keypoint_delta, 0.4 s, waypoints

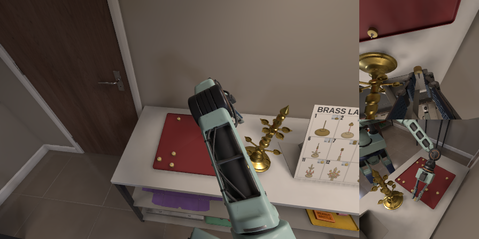R 334 591 610, 70 71 -2, 4 -1 100, 21. Camera 727, 0 70 71, 100 0 0

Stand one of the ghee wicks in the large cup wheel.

R572487458472499442500499427
